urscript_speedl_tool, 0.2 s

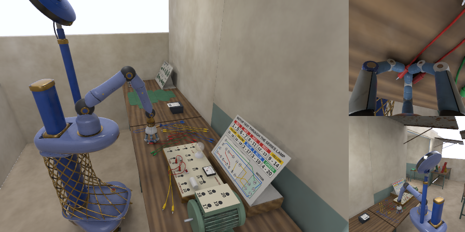R -170 912 1248, -1 100 0, 16 0 -99, 7, tips 0 -14 130, 8 7 129, -7 7 129. Base. Camera 909, 0 48 88, 100 -1 0

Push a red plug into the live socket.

speedl(in_tool([-0.001, 0.004, -0.005, 0.00, 0.00, 0.00]), a=5)
rq_move(255)
set_thumb([0.000, 0.012, -0.006])
set_index([-0.013, -0.008, -0.010])
set_middle([0.014, -0.008, -0.007])
set_base([0.000, 0.000, 0.00])
